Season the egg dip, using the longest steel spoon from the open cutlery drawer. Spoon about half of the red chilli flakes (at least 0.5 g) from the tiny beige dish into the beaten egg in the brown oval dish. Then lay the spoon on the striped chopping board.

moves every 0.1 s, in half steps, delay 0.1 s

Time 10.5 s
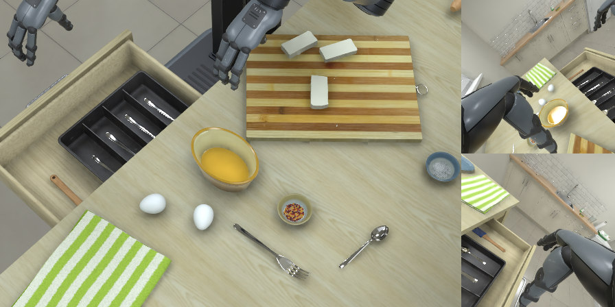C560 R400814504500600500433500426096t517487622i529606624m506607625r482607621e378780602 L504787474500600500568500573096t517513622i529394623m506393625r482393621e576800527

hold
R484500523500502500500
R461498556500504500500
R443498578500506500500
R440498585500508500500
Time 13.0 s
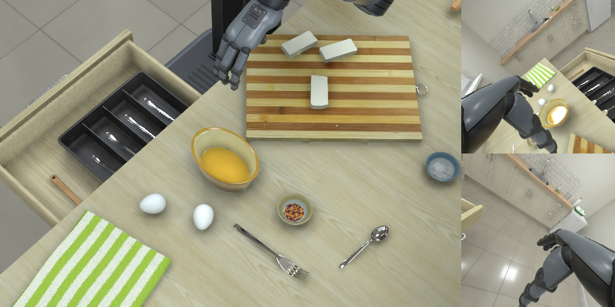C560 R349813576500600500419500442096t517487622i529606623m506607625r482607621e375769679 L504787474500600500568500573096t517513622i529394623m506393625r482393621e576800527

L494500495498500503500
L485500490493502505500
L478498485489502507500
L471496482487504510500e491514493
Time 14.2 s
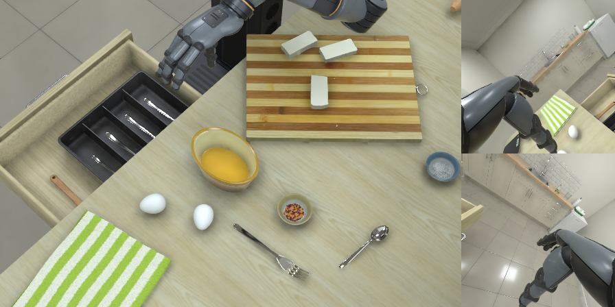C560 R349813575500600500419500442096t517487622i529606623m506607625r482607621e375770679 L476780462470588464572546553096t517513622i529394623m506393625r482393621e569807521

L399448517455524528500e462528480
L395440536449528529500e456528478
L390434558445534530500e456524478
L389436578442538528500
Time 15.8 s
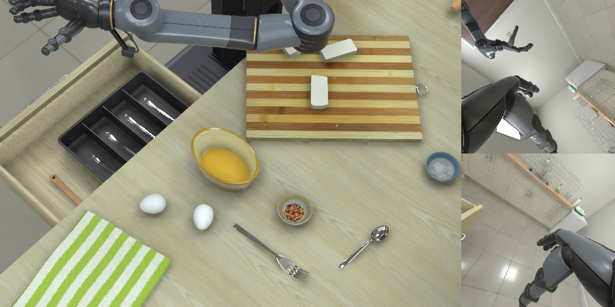C560 R349813575500600500419500442096t517487622i529606623m506607625r482607621e375769679 L398791491416489447554481418096t517513622i529394623m506393625r482393621e539799502

L465500544376552501500
L471474562373562509500
L482474565377564510500
L493494561384566505500
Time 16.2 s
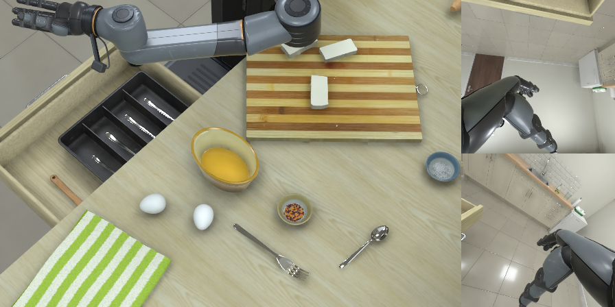C560 R349813575500600500419500442096t517487622i529606623m506607625r482607621e375769679 L392788505409461513529417452096t517513622i529394623m506393625r482393621e531789499

L505514548390566500500
L518534535399564491500
L528550522408562481500
L537560514418556468500e460454502
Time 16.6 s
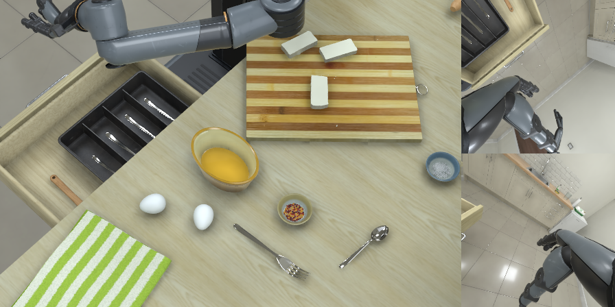C560 R349813575500600500419500442096t517487622i529606623m506607625r482607621e375769679 L397796516431500572515402515096t517513622i529394623m506393625r482393621e522780498

L546564506428546455500e463456504
L554560497437532447500e464452507
L555550485444518445500e467450509
L555536472444506448500e468454511
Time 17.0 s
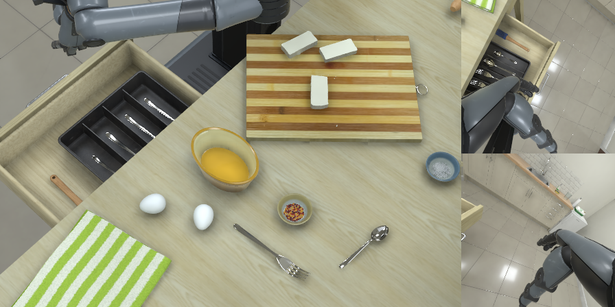C560 R349813575500600500419500442096t517487622i529606623m506607625r482607621e375769679 L409811514462557573492419559096t517513622i529394623m506393625r482393621e515770500

L552520460445498451500e472454513
L550506453447494458500
L545492449449490465500
L543482450452488470500
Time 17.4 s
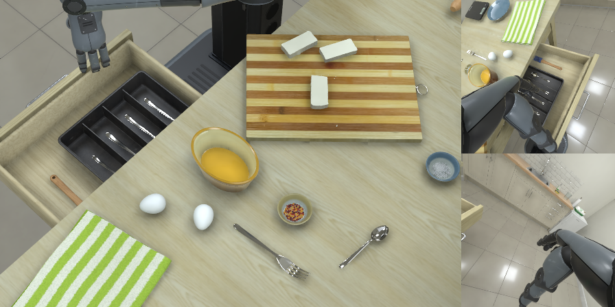C560 R349813575500600500419500442096t517487622i529606623m506607625r482607621e375769679 L421814503483589541469455584096t517513622i529394623m506393625r482393621e510760503

L537474453457488474500
L532470459462488477500
L526470467465488483500
L521472473472488488500
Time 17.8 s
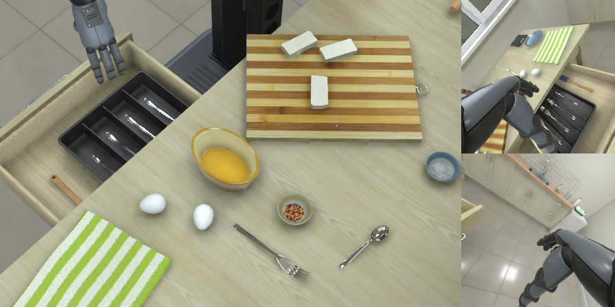C560 R349813575500600500419500442096t517487622i529606623m506607625r482607621e375769679 L429808492497599512456488589096t517513622i529394623m506393625r482393621e508753506

L516476480476490491500
L512482484482494493500
L507488491488496496500
L504494495
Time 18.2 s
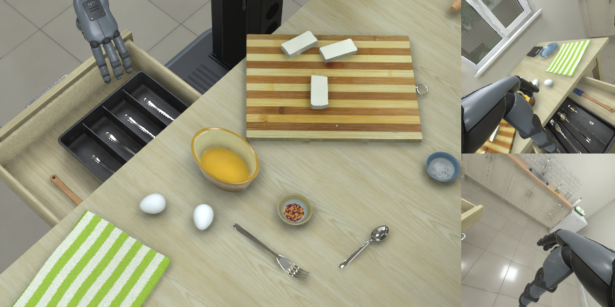C560 R349813575500600500419500442096t517487622i529606623m506607625r482607621e375769679 L432804488502600499451502587096t517513622i529394623m506393625r482393621e507751507

hold
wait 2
Lm500501500
Lm500515500r501508501
Lm500547486r503537497
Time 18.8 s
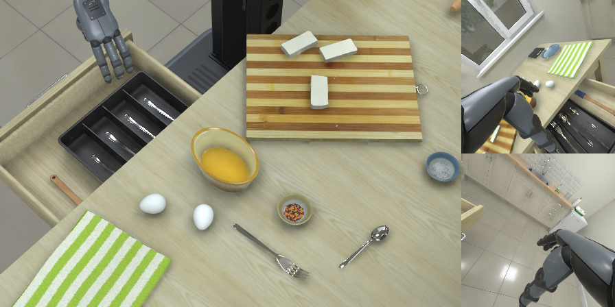C560 R349813575500600500419500442096t517487622i529606623m506607625r482607621e375769679 L432804487502600498451503587096t517513622i529394623m506396625r482394621e507751507

Li500501500m500556466r505563472
Lm500545454r504556452
Lm500520463r502531453
Lm500506481
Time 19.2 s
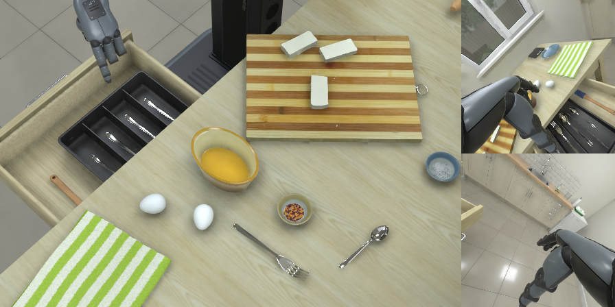C560 R349813575500600500419500442096t517487622i529606623m506607625r482607621e375769679 L432804487502600498451503587071t517513622i529395624m506455582r487460579e507751507

hold
Lr500500495
L500524500t500495502i499510502r500499496
L501566498t500489502i499516502e494510495
